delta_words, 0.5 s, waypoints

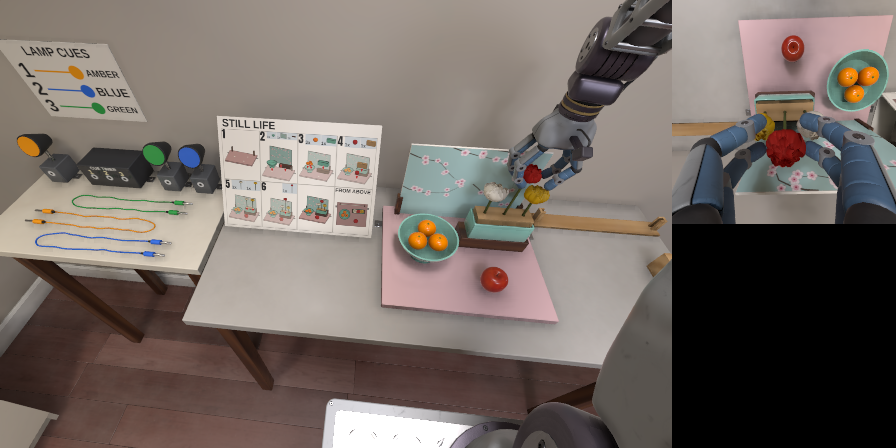R 412 440 495, 0 100 2, -99 0 11, 36, tips 19 -26 146, 18 25 146, -18 30 146, -18 -30 146. Base. Camera 703, 0 77 64, 100 0 0

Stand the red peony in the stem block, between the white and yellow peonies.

R right 0 open 28t500486500i500515500m500511500r500490500 B500500500
